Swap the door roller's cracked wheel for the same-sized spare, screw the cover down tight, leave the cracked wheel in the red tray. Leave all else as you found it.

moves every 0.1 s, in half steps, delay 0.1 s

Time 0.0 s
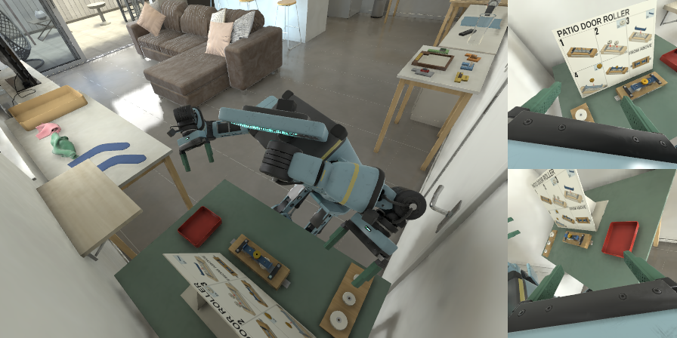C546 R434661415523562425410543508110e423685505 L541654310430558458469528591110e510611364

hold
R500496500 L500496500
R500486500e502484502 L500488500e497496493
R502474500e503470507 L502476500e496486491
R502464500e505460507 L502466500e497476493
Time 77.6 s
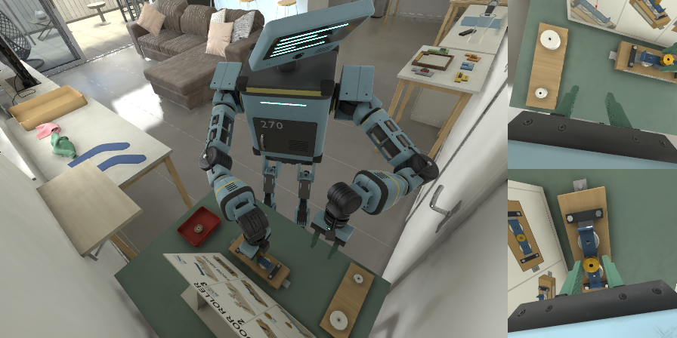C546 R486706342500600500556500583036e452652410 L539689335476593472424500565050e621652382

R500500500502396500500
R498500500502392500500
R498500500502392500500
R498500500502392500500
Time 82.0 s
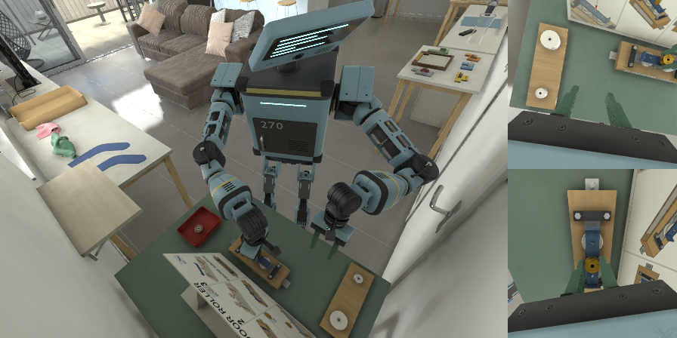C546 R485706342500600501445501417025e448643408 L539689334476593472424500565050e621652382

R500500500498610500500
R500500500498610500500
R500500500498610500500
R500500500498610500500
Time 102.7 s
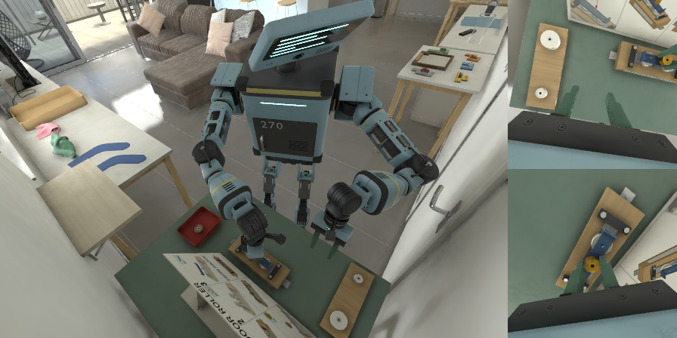C546 R486706342500600501494501400027e449642408 L539689334476593472424500565050e621652382

R500500500496610499500
R500500500496610499500
R500500500498612500500
R500500500498610500500
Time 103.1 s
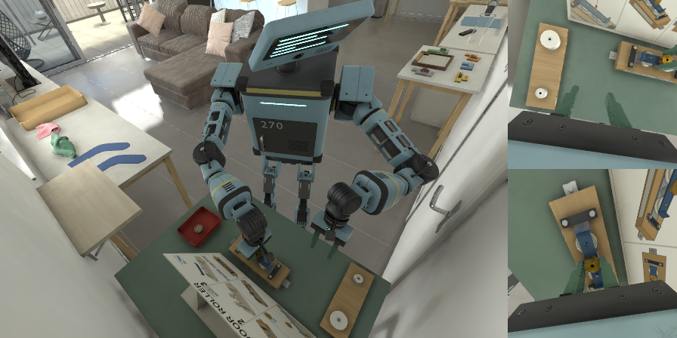C546 R485706342501600500422501437027e448644408 L539689335476593472424500565050e621652382

R500500500498610500500
R500500500498610500500
R500498500498610500500
R500498500498610500500e505514505
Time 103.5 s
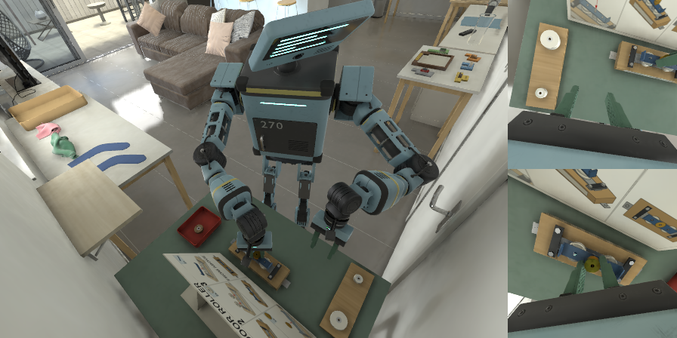C546 R485706342501600500401500515027e449645409 L539689335476593472424500565050e621652382

R500498500498610500500
R500498500498610500500
R500498500498610500500
R500498500498612500500
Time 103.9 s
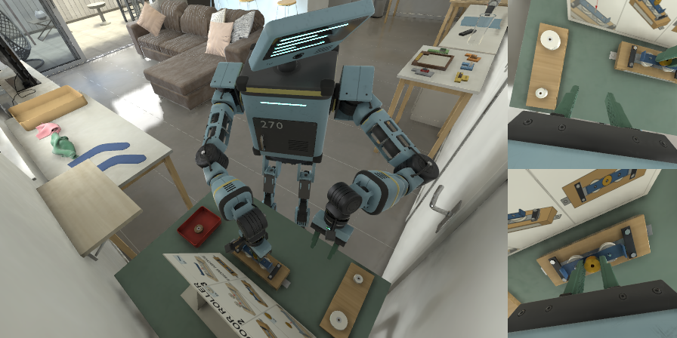C546 R485706342500600500444500583027e450648410 L539689335476593472424500565050e621652382

R500498500498610500500
R500498500498594500500
R500498500498580500500
R500500500498568500500
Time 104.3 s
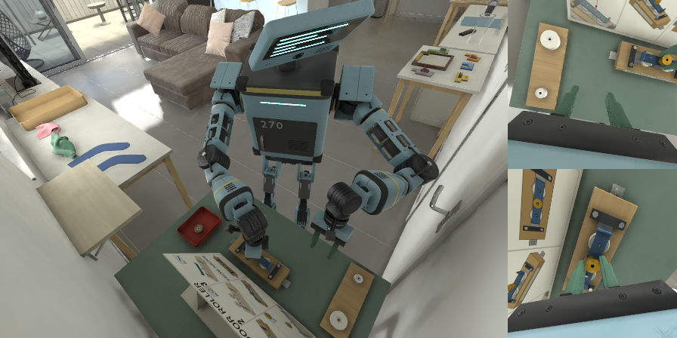C546 R485706342500600500520500598026e451650410 L539688335476593472424500565050e621652382

R500500500498560500500
R500500500498550500500
R500500500498540500500
R500500500500526500500
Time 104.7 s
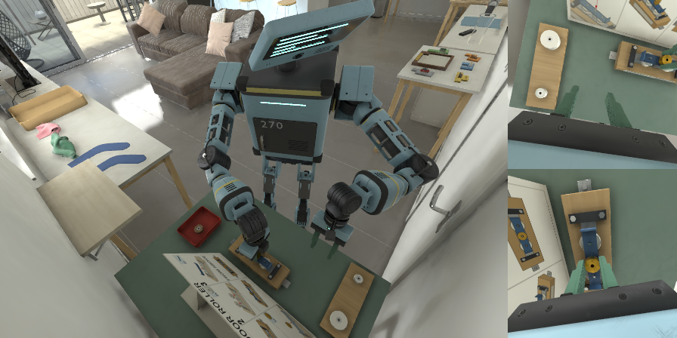C546 R485706342500600500559500581025e451651410 L539689335476593472424500565050e621652382

hold
hold
hold
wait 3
R500502500498504500500
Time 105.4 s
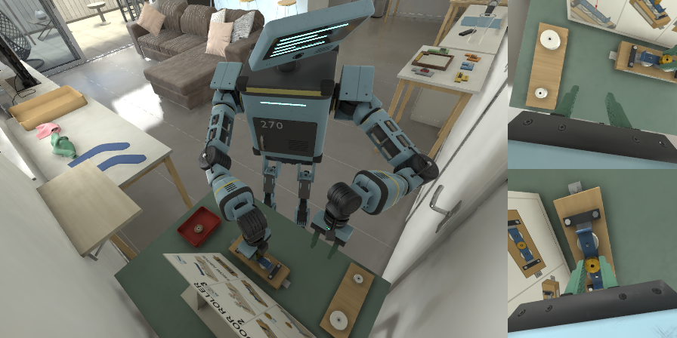C546 R485706342500600501566500575025e452651410 L539689335476593472424500565050e621652382

hold
hold
R500502500500504500525
hold
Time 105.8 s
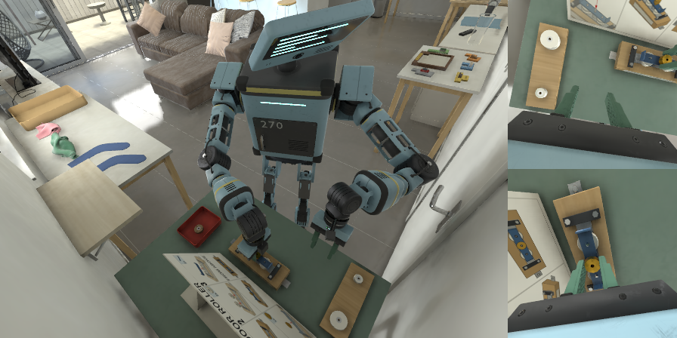C546 R485706342500600500567500574026e451651410 L539689335476593472424500565050e621652382

hold
R500498498
R500496498
R500484500
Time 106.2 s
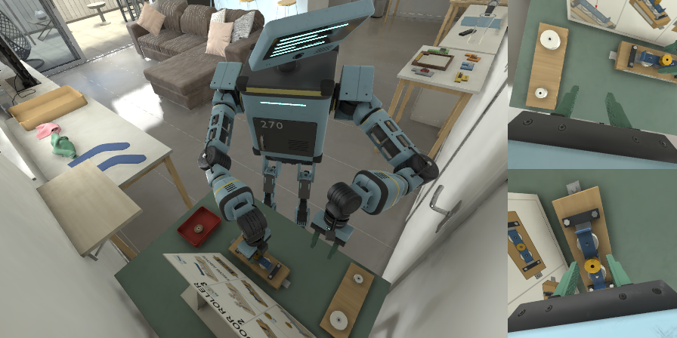C546 R485706342500600500568500573050e452651410 L539689335476593472424500565050e621652382

R500468502
R498450508
R497442516498496502500
R493456523491484502500
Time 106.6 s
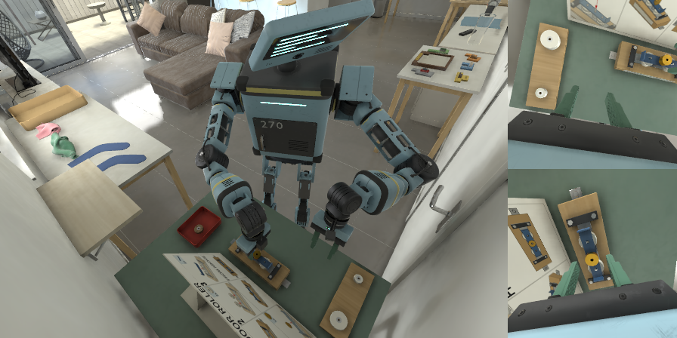C546 R485698343500600500568500574050e450649410 L539689335476593472424500565050e621652382

R490476529485474503500e449520518
R489486534483470503500
R490486541483470503500
R489482543483470505500
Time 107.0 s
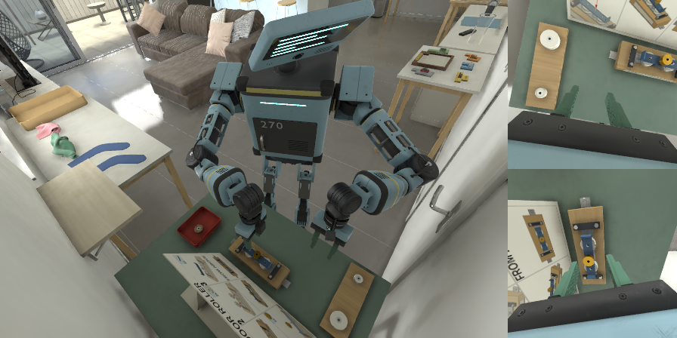C546 R483692350499599488552511584050e439652414 L539689335476593472424500565050e621652382

R489484547483468505500
R489484545483468503500
R489484543483468503500
R489484543483470503500
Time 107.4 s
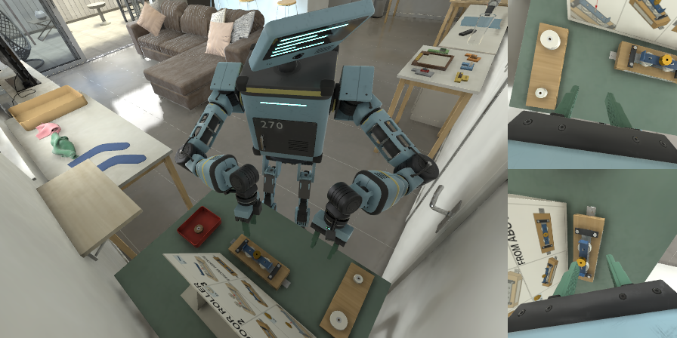C546 R481688359500596474531525592050e426654421 L539689335475593472424500565050e621652382

R492486541485472503500
R494490531489478502500
R496492520493486503500
R498496508496494501500
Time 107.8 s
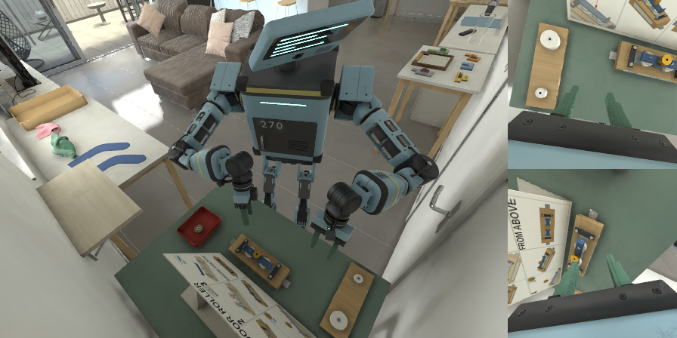C546 R479685367504593464513535593050e417655428 L539689335475593472424500565050e621652382

hold
hold
hold
hold
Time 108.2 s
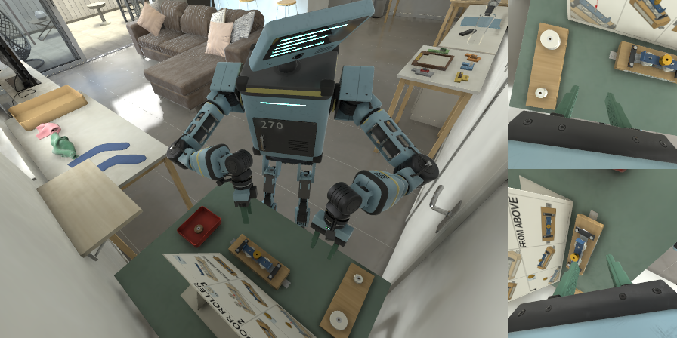C546 R479685368504593463511537592050e416655429 L539689335476593472424500565050e621652382

hold
hold
hold
hold
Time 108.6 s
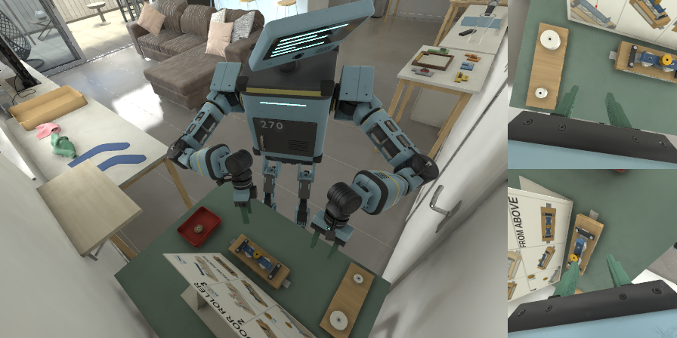C546 R479685368504593463511537592050e416655429 L539689335476593472424500565050e621652382

hold
hold
hold
hold
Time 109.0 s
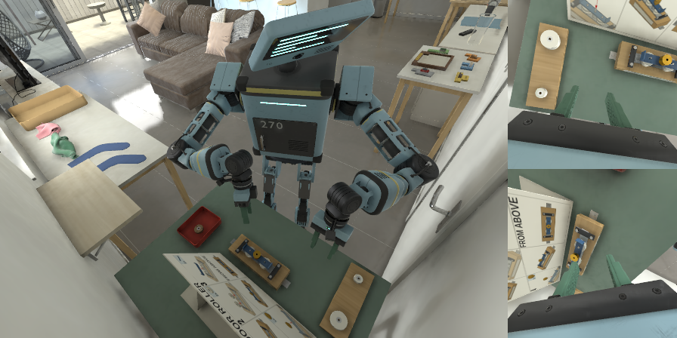C546 R479685368504593463511537592050e416655429 L539689335476593472424500565050e621652382

done
